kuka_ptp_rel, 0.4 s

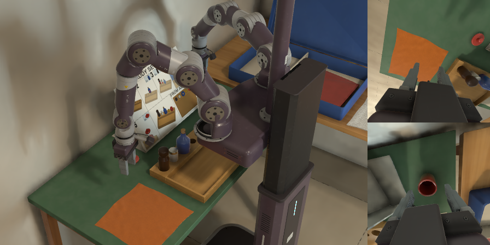R joints 20 69 13 57 0 41 -23, 544 -364 887, 0 0 -100, 5 -100 0, 80. L joints 41 31 16 123 -1 9 -23, 288 387 983, 0 0 -100, 30 -95 0, 48. Torso joints 828. Base. Camera -749 1337 2293, 49 -61 -62, -78 -63 -1

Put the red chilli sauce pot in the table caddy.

R: PTP_REL {A1 -0.47, A2 5.42, A3 -0.62, A4 -4.02, A5 0.00, A6 -0.80, A7 0.47}
L: PTP_REL {A1 0.05, A2 -0.01, A3 0.02, A4 0.03, A5 0.05, A6 -0.04, A7 -0.10}
